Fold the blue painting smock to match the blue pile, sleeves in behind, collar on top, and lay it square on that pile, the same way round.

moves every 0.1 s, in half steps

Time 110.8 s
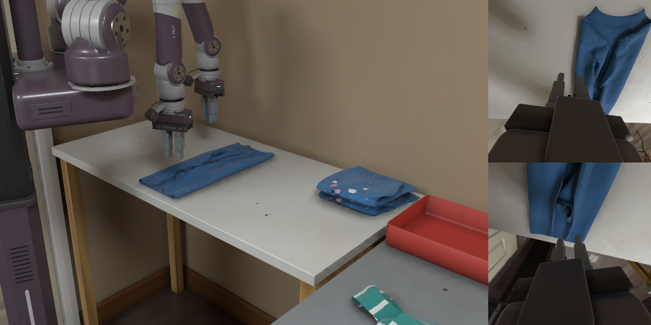C523 R454634579500600500597500474020e451508571 L472630647500600500564500424022e445510630

B501479576
B501480574
B500481570
B500483563
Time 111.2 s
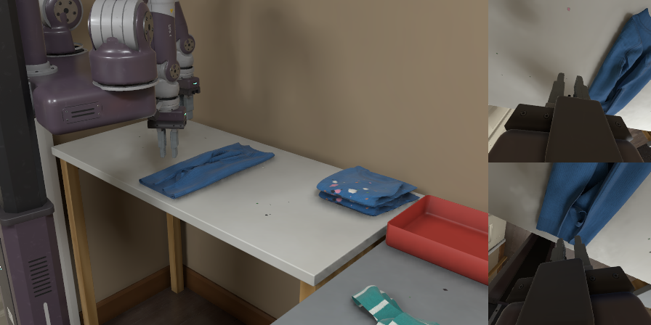C523 R450634583500600500600500497020e449508575 L452630653500600500580500440022e430510631

B500485555
B501487545
B500490535
B500494523
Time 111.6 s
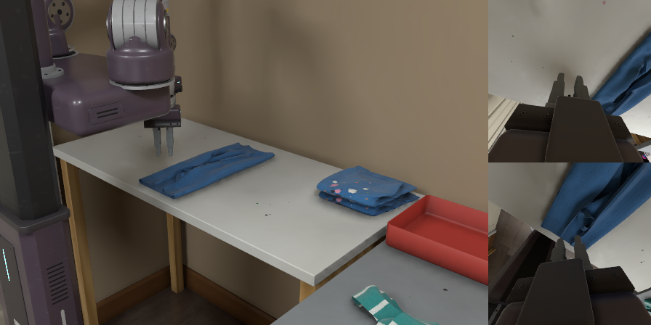C523 R447634585500600500600500510020e447508577 L440630655500600500587500451022e420511630

B500497510
hold
hold
hold
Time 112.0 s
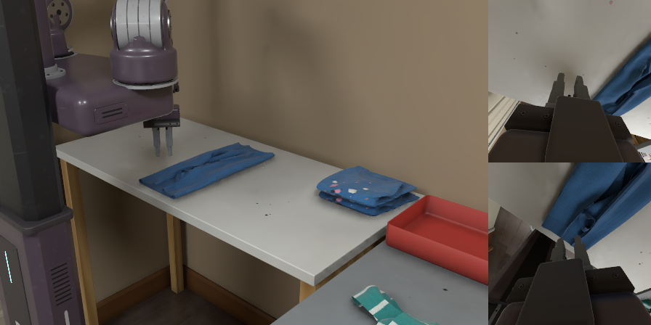C523 R446634586500600500599500513020e447508577 L437630655500600500589500453022e419510629

hold
R503498494500498500512 L499498489500506500510
R506498490500494500500 L497498483500514500500
R509500488500492500500 L497498479500516500500
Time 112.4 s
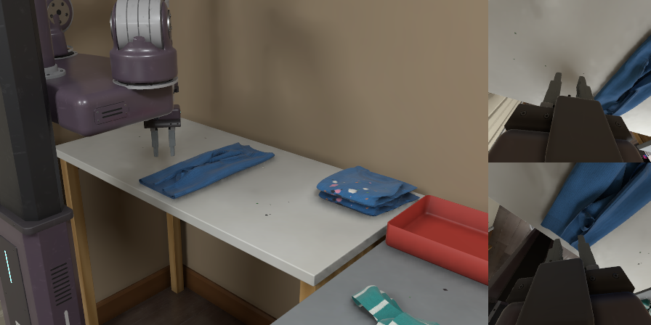C523 R447634585500600499599500515032e447507576 L437630654500600500586500449032e419510629

R512500484500490500500 L497498479500518500500
R515500482500488500500 L497498479500520500500
R515500482502486499500 L497500474500522500500
R515502478502486499500 L496500472500522500500
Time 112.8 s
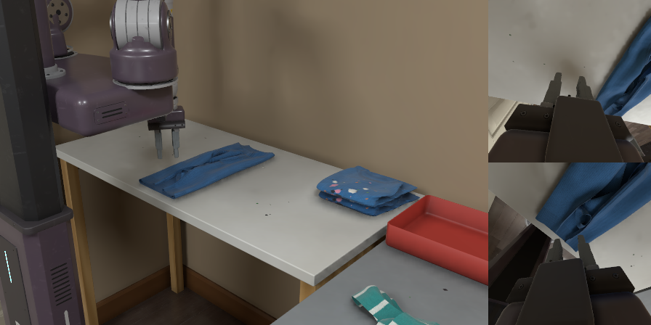C523 R450634582500600499598500522032e450508574 L436631650500600500579500439032e420509627

R516502475500484500500 L495500471500524500500
R516504475500482500500 L497500470500526500500
R515504478500482500500 L496500468500526500500
R514506476500482500500 L495500466500528500500
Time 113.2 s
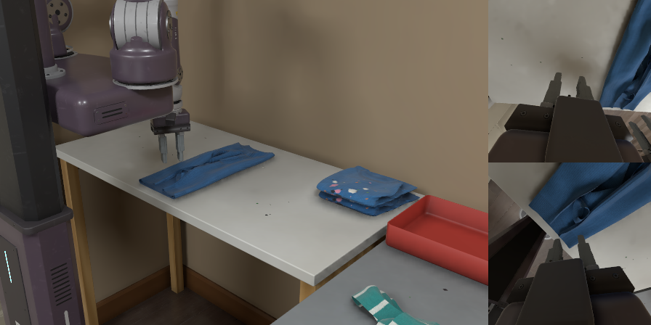C523 R454635577500600500593500536032e453509569 L435631643500600500564500423032e420508624

R511506475500480500500 L495502466500530500500
R510508476500478500500 L497502465500530500500
R510508476500478500500e510510476 L496502463500530500500e506498494
R509510479500480500500 L496502463500530500500
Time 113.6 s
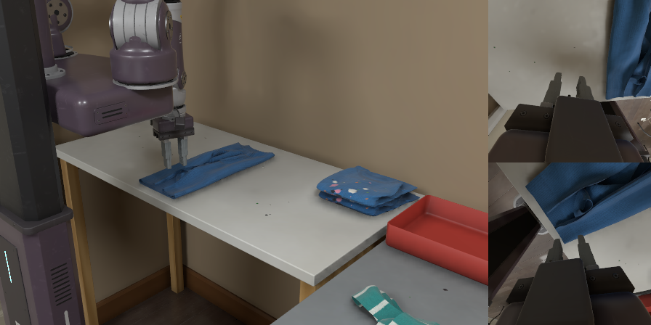C523 R456637573500600500586500550032e455511564 L434632636500600500545500411032e422507622

R505510481500480500500 L496504461500532500500
R502510483500482500500 L496504461500534500500
R500512484502484499500 L496504461500532500500
R500516484500486500500 L495504459500532500500
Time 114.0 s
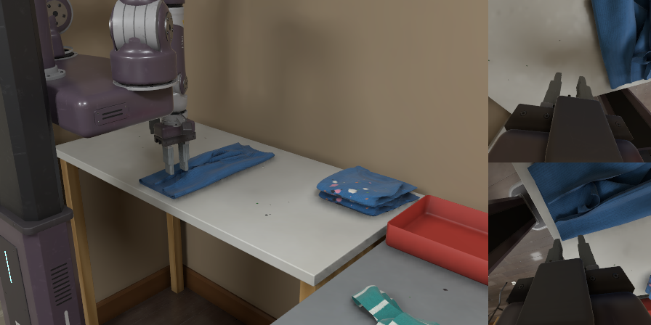C523 R457639570500600500579500561032e456513564 L434633628500600500524500403032e424507618

R498518485500486500500 L495506459500534500500
R498518485500488500500 L496506461500532500500
R497520486500490500500 L495504459500530500500
R496518489500490500500 L494506457500530500500
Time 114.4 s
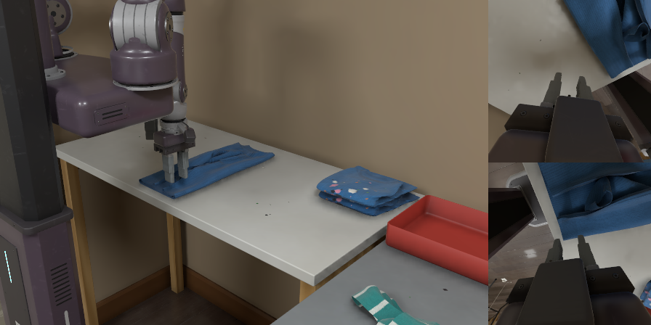C523 R457644566500600500572500569032e456517565 L433634619500600500497500400032e425508612

R496516493502492499500 L495508459500528500500
R496512493500494500500 L495508459500528500500
R496508493500496500500 L497508458500528500500
R497504495 L498510460500528500500
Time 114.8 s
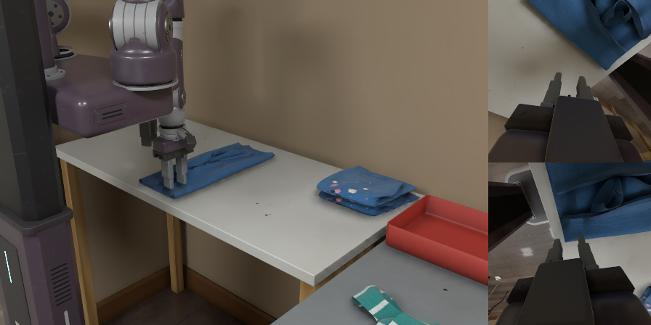C523 R456647565500600500569500573032e456520566 L433636610500600500475500403032e424510604

Re501502481 L496510461499526498500
Re503500480 L496510461499526498500
L497512463500526500500
L498512464500524500500
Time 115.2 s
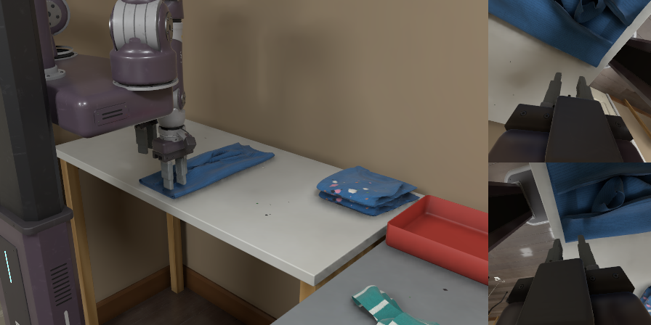C523 R456648565500600500569500573032e455521564 L432639602500600501456500410032e423512597

L498512464500522500500
L499512466500522500500
L500512468499520498500
L500514468499518498500
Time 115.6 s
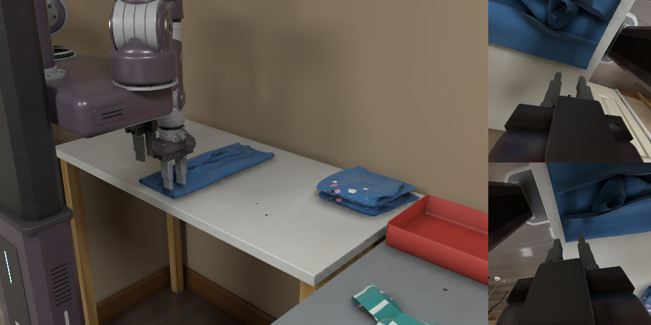C523 R456648565500600500569500573032e455521564 L432642595500600501442501419032e423515591

L500514472500516500500
L500516472498512501500
L501516474498510501500
L503516477499508498500
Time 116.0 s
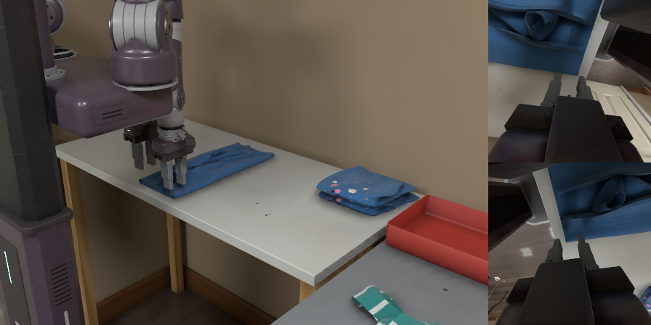C523 R456648565500600500569500573032e455521564 L433645589499600500434500425032e424519586

L503514480499506498500
L501508486
L499502494500502500500
hold
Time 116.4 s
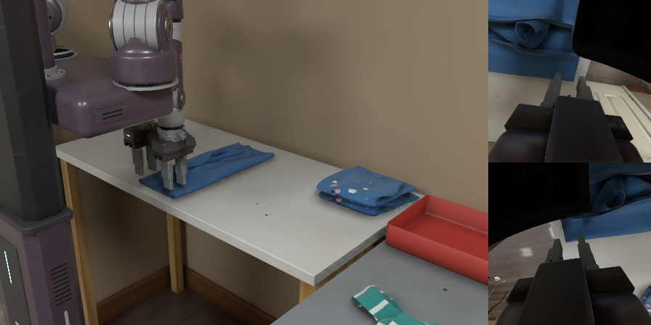C523 R456648565500600500569500573032e455521564 L433648586500600500432500427032e425521584

R500500500
hold
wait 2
R498498501
hold
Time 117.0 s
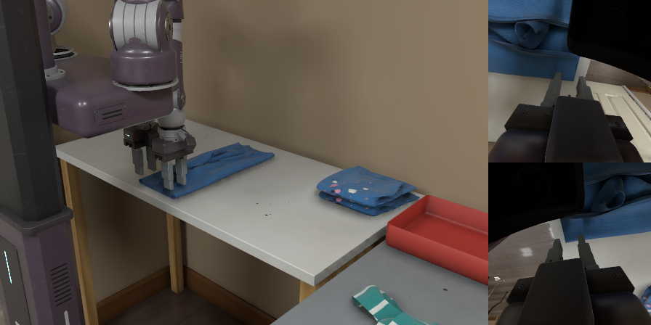C523 R456648565500600500569500573032e455521564 L433648586500600500431500427032e425521584

hold
hold
R499502498 L499502498
R499504498500498500500 L499506498
R496508497 L498508497
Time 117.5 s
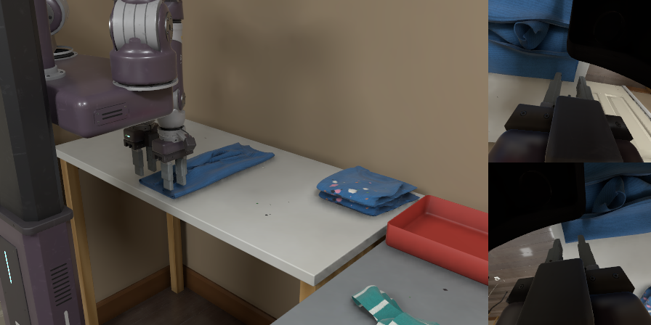C523 R456648565500600500568500573032e455521564 L433648586500600500431500427032e425522584

R496512497501500502500 L498510497
R496514497 L496514497e517514502
R499516498 L499516498e520516503
R500516500 L500518500
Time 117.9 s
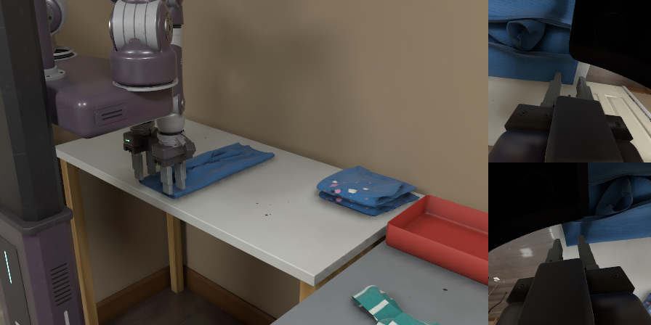C523 R455652565500600500568500573032e455525565 L433652586500600500432500427032e427525585

R499516498 L499516498
R499514498 L497514499
R499514498 L500512500e521512504
R499510498 L499510498
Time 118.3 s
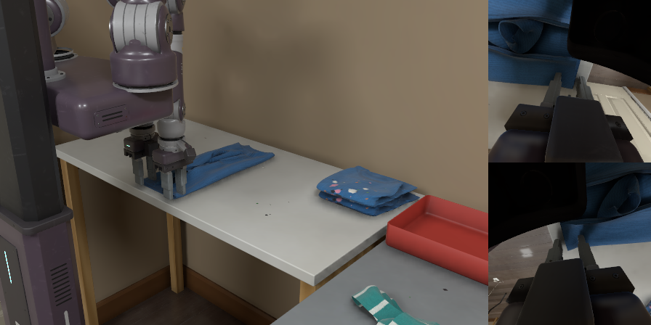C523 R455655565500600500568500573032e455528566 L433655586500600500431500427032e430528585

R500506500 L499508498
hold
hold
R500504500
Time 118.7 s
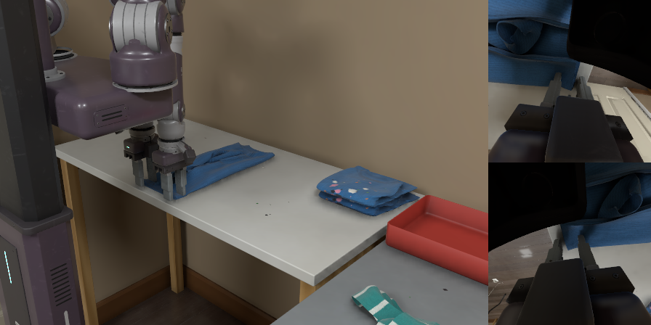C523 R455656565500600501568500573032e455529566 L433656585500600500432501427032e430529585

hold
hold
R501504502498498501494 L501502502498500501494
R502504503 L504502503
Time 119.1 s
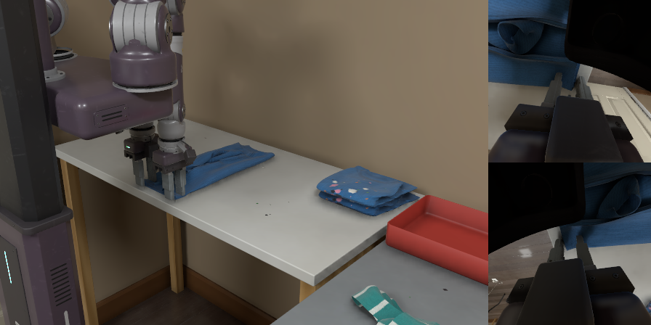C523 R455656565500600501568500573027e455529566 L433656586500600500432500427030e430529585

R504504503498500501494 L505502504
R505504504 L505502504500500500494e513504507
R505504504500500500494 L506504506
R506504506 L504502507500500500494
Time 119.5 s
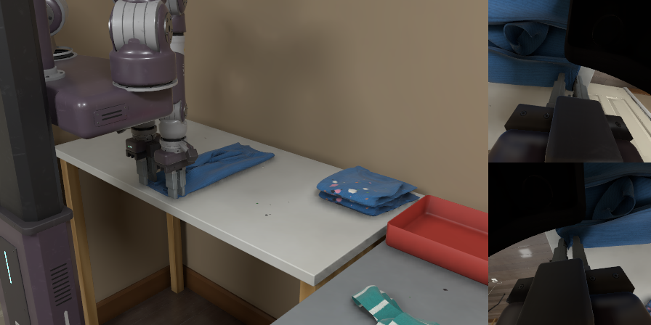C523 R456656566500600501568500573014e456529566 L434656587501600500432501427015e432529586

R505504504498500501495 L506502506
R505504504 L505502504501500502495
R503504501500500500497
L500504500498500501497
